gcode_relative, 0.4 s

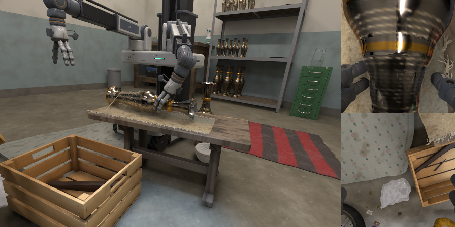R 667 -23 559, 0 0 -100, 0 100 0, 126, tips 0 -75 146, 12 74 147, -12 74 147. L 406 372 376, 7 -43 -90, -99 -16 0, 78, tips 0 50 146, 12 -45 147, -12 -45 147. Camera 1040 886 593, -77 -57 -29, -60 80 6

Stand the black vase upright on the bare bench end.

T2 G91 G1 X0.3 Y-2.0 Z-3.0 A0.0 B0.0 C0.0 S68.7
T2 M100 (thumb) 0.0 -4.1 0.1
T2 M100 (index) 0.0 2.2 0.0
T2 M100 (middle) 0.0 2.7 -0.1
